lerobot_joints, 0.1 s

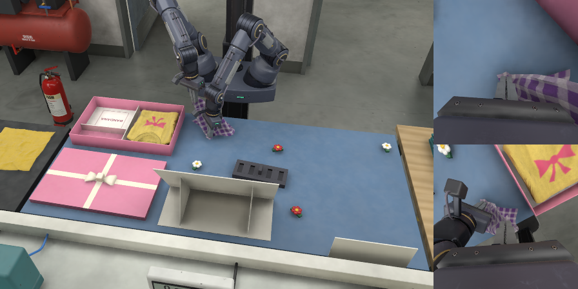R joints -1 21 19 110 -25 58 -117, 403 -125 160, 0 9 -100, -48 -87 -8, 2. L joints -39 58 -16 92 -3 36 -24, 465 -44 14, 5 -8 -100, -84 -55 0, 2. Torso joints 487. Base. Camera 1776 214 1213, -72 -12 -69, -17 98 0
{"right_j1.pos": -1.1, "right_j2.pos": 21.3, "right_j3.pos": 19.1, "right_j4.pos": 109.6, "right_j5.pos": -24.7, "right_j6.pos": 57.8, "right_j7.pos": -117.5, "right_grip.pos": 2, "left_j1.pos": -39.3, "left_j2.pos": 57.6, "left_j3.pos": -15.5, "left_j4.pos": 92.0, "left_j5.pos": -3.0, "left_j6.pos": 36.4, "left_j7.pos": -24.5, "left_grip.pos": 1, "t1.pos": 487.1, "forward.pos": 0.0, "left.pos": 0.0, "turn_left.pos": 0.0}

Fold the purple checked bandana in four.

{"right_j1.pos": -1.0, "right_j2.pos": 21.1, "right_j3.pos": 19.2, "right_j4.pos": 109.4, "right_j5.pos": -24.5, "right_j6.pos": 58.3, "right_j7.pos": -117.9, "right_grip.pos": 0, "left_j1.pos": -39.3, "left_j2.pos": 57.5, "left_j3.pos": -15.7, "left_j4.pos": 92.3, "left_j5.pos": -2.8, "left_j6.pos": 36.3, "left_j7.pos": -24.1, "left_grip.pos": 0, "t1.pos": 487.0, "forward.pos": 0.0, "left.pos": -0.2, "turn_left.pos": 0.0}
